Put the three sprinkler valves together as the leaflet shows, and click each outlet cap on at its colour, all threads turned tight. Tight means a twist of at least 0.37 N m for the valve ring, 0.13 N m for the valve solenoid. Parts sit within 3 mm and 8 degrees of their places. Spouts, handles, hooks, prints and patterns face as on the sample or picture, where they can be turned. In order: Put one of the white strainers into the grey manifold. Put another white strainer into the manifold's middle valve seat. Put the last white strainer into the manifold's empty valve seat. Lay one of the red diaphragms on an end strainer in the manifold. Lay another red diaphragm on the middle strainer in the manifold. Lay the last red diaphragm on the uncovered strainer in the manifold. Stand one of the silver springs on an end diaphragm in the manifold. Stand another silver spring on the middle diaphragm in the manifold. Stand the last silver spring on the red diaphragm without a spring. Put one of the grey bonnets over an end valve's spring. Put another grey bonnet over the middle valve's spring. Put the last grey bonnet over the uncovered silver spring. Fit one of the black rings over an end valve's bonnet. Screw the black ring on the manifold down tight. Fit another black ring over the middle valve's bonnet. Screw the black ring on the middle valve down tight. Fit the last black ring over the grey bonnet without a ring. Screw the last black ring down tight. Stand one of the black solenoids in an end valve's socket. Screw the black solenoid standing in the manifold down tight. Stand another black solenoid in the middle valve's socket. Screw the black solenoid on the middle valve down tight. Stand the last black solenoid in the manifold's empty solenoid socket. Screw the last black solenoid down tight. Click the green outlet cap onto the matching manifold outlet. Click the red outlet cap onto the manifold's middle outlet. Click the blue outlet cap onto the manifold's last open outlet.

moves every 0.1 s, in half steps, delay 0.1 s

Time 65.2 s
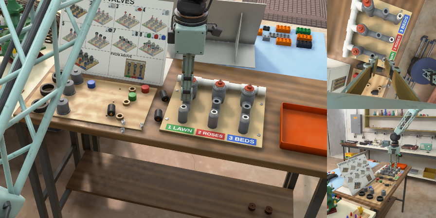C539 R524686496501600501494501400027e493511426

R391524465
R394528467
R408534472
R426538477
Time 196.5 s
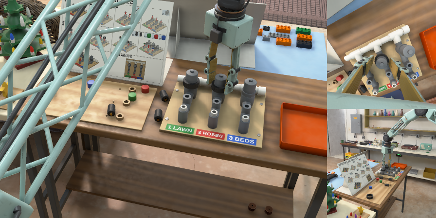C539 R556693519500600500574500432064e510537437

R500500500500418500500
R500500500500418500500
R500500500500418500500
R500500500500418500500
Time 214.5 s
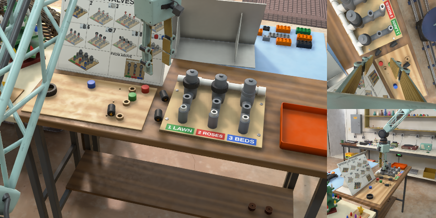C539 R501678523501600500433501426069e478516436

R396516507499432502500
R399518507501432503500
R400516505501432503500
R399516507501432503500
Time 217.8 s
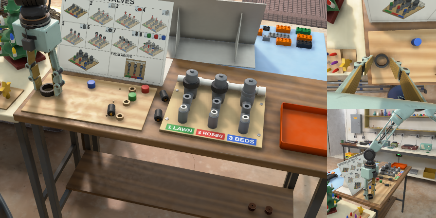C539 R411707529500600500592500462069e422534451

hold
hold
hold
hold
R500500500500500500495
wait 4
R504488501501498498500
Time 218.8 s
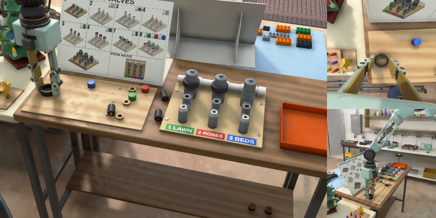C539 R411707529500600500592500462053e422534451

R513474499501494498500
R537460496500482500500
R564456495499472502500
R590460491497462501500
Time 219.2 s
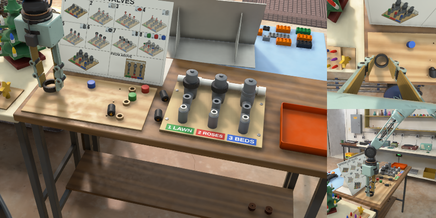C539 R416701528500600501596500470053e424530449

R605464491497458501500
R610472490498454499500
R612472491499450497500
R613470489499448497500
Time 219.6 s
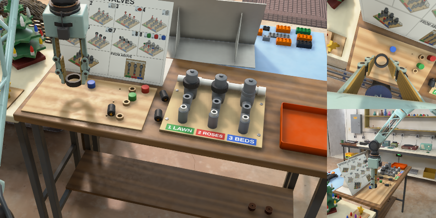C539 R438694526499600500600501502053e438523446

R613472489499448497500
R613474489499446497500
R610472490499444497500
R610472490499444497500
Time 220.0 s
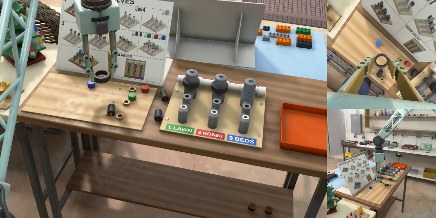C539 R461688524499600501592501540053e452519443

R610474490499444497500
R610474490499444497500
R608474491499444497500
R608474491499444497500
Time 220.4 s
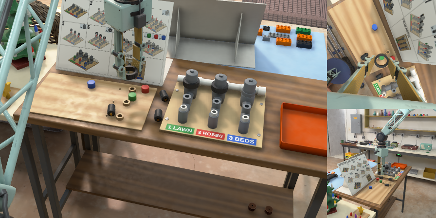C539 R484683522499600500568501573053e466516439

R608474491499444497500
R609474492501444498500
R610474490499444497500
R612480488499444497500
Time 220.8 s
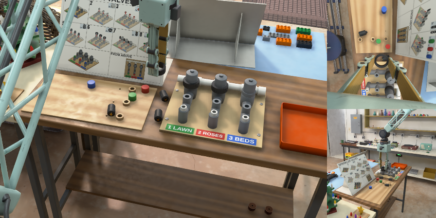C539 R507677520498600500533501595053e479516435

R613486489499444497500
R615494491501444498500
R615498491501446498500
R615500491502448497500
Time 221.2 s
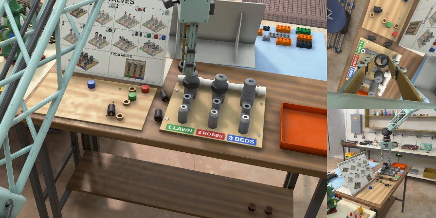C539 R531674518498600499492500600053e492518432

R615500491502450497500
R616500489502450497500
R614502488499452497500
R613504489499456497500
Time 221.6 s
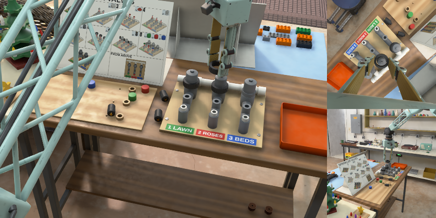C539 R555674516498600500456500590053e506524430

R607506492502460497500
R589514493502470497500
R568520493502480497500
R540524498
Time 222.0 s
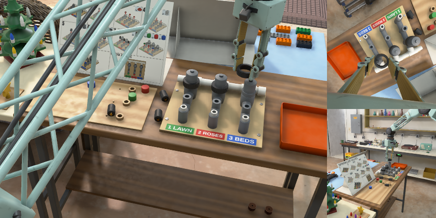C539 R576676514498600499434499576053e519533429

R517522500
R504514501
R500504500499500497500
hold
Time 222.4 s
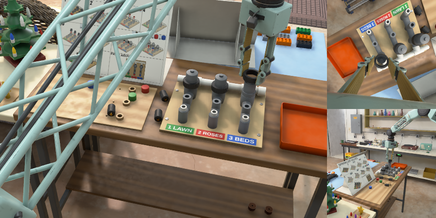C539 R579680513500600500433500574053e522537429

hold
R500490500
R497476501
R486454500503504499500
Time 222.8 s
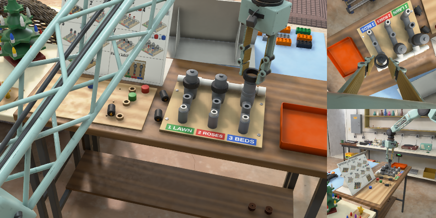C539 R579678514500600500433500574053e521536429

R469442499504510498500
R437446501501514498500
R408462503500516500500
R388486504496516502500
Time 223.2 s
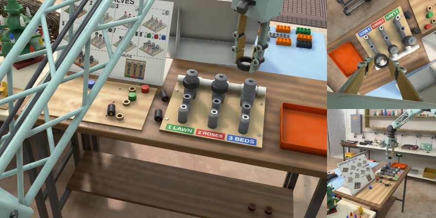C539 R570668514501600503438499579053e516526426

R384494504496518502500
R386502505498518503500
R386502505498520503500
R385502502499522504500
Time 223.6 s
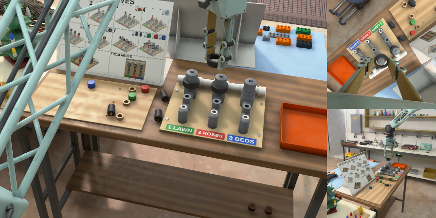C539 R547667514502600501449500586053e502517426

R384504504499522504500
R385508502499522504500
R387514503499522504500
R388522504499522504500
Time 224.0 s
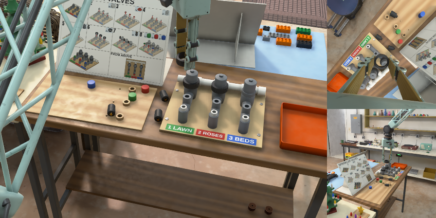C539 R522668515501600501465499594052e489511427

R390530506499522502500
R391536504499522502500
R392536502501522503500
R391536504501522503500
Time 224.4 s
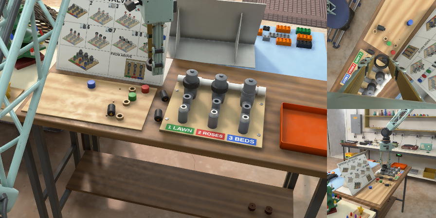C539 R499674516502600501480499598052e476510431

R391536504499520504500
R391538504501518503500
R392538502501518503500
R392536502502518504500
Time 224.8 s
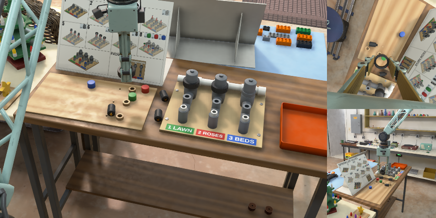C539 R477682517501600501495499600052e464512435

R394540503501516503500
R403550504501514503500
R416560503501512503500
R446568502498512503500
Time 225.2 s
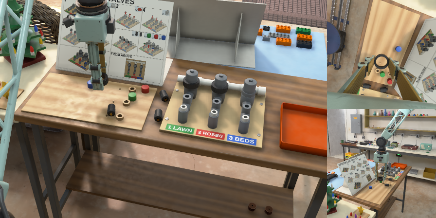C539 R455692517501600501507499600052e451515440

R473568501498510503500
R492558502499506504500
R500542500
R503524499
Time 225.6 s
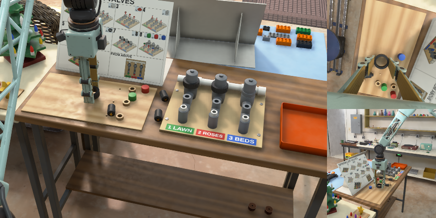C539 R450705518500600499513501599052e447525447

R500518500
R500508500
R500502500
hold
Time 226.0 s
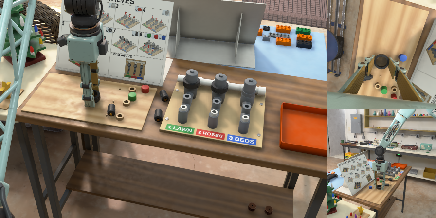C539 R450708518500600500513500599052e447527449

hold
R500500500500500500516
hold
hold
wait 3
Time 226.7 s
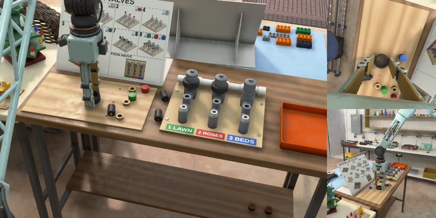C539 R450708518500600500513500599061e447527449

hold
hold
R500494500
R500486500
R500478500500494500500
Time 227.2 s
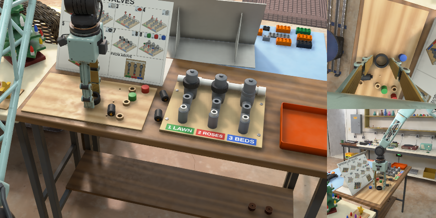C539 R450707518500600500513500599068e447527449

R500470500500484500500
R500470500500462500500
R500478500500438500500
R499488502500428500500
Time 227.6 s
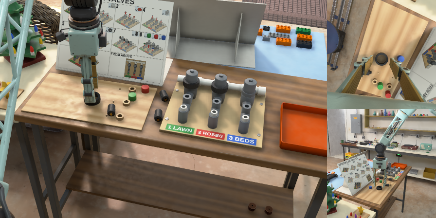C539 R450701517500600500493500600068e447523446

R499490502498434499500
R500484500500454500500
R498484499500478500500
R498486499
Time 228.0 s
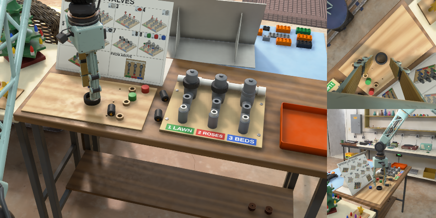C539 R450699518500600500454500589068e447522445

hold
hold
hold
R502512501
R503526499
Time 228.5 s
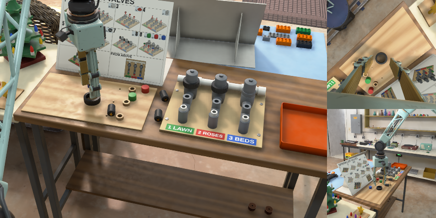C539 R450697518500600500453500588068e447520444

R503540499
R500542500
R500534500
R500522500
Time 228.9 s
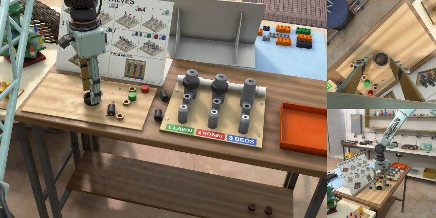C539 R450704518500600500454500589068e447525447

hold
R500504500
hold
hold
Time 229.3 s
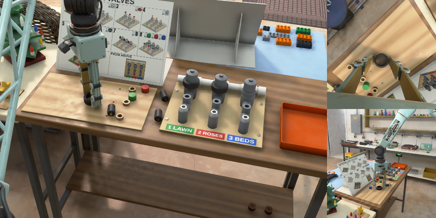C539 R450707518500600500454500589068e447527449

R500500500500500500480
hold
hold
hold
hold
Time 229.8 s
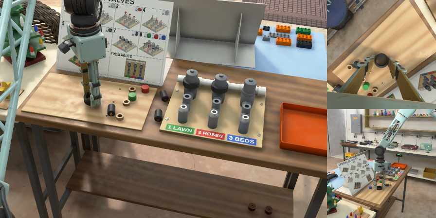C539 R450707518500600500454500589054e447527449

hold
R500500500500500500494
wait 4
R500486500
R506472499
R523452498500498500500
R546444500
